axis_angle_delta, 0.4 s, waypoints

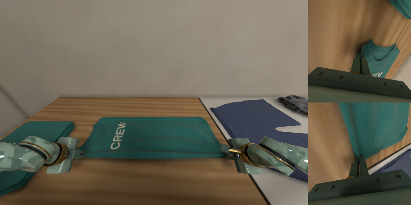R 458 -318 23, 48 0 -88, 88 0 48, 4. L 459 320 25, 48 -1 -88, 88 1 48, 4. Base. Head 0 34. Camera 205 0 476, 83 0 -56, 0 -100 0

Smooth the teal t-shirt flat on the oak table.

right position: -0.3 0.0 0.1; rotation: -0.57 0.77 -0.29 0.1; gripper: 0.5
left position: -0.2 0.0 0.0; rotation: 0.32 0.83 0.47 0.1; gripper: 0.0
